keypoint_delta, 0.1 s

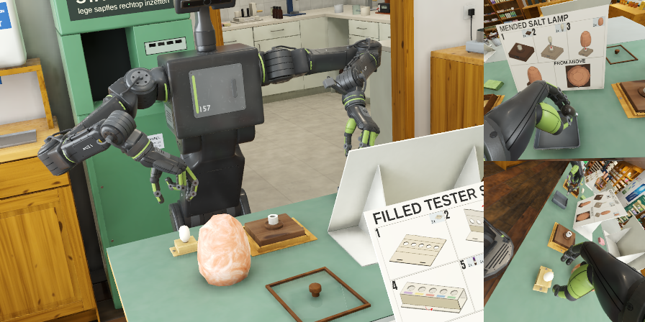R -221 530 1331, 0 100 0, 99 0 14, 52, tips 15 13 124, 23 80 125, 6 80 125, -10 40 67, -22 40 60. L 254 533 1528, -38 90 -22, -59 -5 81, 17, tips 15 -32 123, 23 -65 125, 5 -63 124, -10 -43 56, -22 -42 51. Base. Camera 676, -3 32 95, 99 10 0

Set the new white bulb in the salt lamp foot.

R508508500495500499503500503t500500500i500500500m500500500r500500500l501500500 L534517519500498489478495511t503476491i498514495m500511496r500500500l500500500 B500500500
